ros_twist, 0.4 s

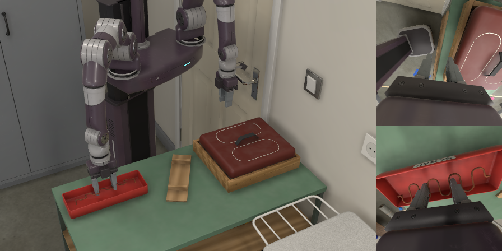R 288 -489 48, 7 -2 -100, 35 94 1, 54. L 328 115 154, 1 0 -100, 94 -33 1, 37. Base. Camera 1394 -1227 1257, -56 59 -58, 72 69 1

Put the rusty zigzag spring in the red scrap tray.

right_twist: {linear: {x: 0.002, y: 0.002, z: -0.047}, angular: {x: -0.01, y: 0.02, z: -0.02}}
right_gripper: {position: 0.044}
left_twist: {linear: {x: 0.000, y: 0.000, z: 0.000}, angular: {x: 0.00, y: 0.00, z: 0.00}}
left_gripper: {position: 0.037}
cmd_vel: {linear: {x: 0.000, y: 0.000}, angular: {z: 0.000}}
